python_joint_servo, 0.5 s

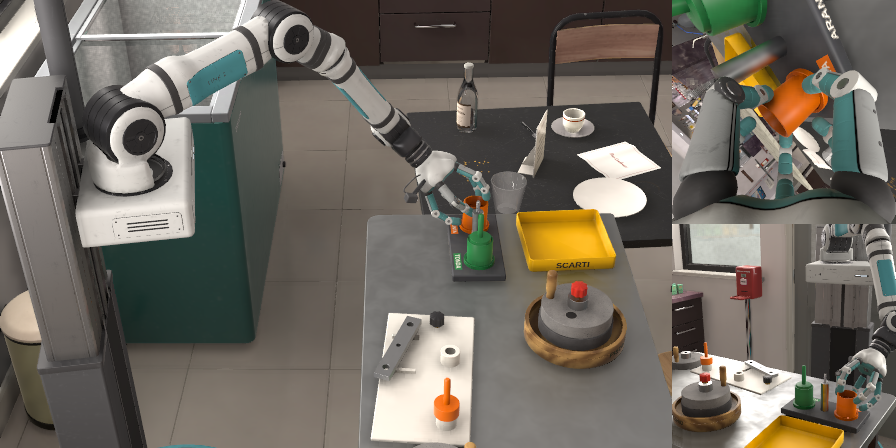R joints -31 72 73 97 -40 -156, 756 225 75, 65 -36 -67, 31 93 -20, 59, tips 0 -33 147, 43 -14 147, 27 36 147, -18 30 147, -43 -14 147. Torso joints 870. Base. Camera 282 -1619 1340, 8 82 -57, 99 -12 -4
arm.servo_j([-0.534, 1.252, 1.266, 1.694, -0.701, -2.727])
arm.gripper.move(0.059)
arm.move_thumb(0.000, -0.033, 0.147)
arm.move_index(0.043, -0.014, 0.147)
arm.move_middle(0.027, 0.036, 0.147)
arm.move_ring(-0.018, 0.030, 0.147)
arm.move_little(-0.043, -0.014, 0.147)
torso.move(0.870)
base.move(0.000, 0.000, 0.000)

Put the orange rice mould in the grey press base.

arm.servo_j([-0.534, 1.267, 1.253, 1.691, -0.700, -2.724])
arm.gripper.move(0.044)
arm.move_thumb(0.000, -0.023, 0.143)
arm.move_index(0.043, -0.013, 0.147)
arm.move_middle(0.026, 0.037, 0.147)
arm.move_ring(-0.012, 0.015, 0.142)
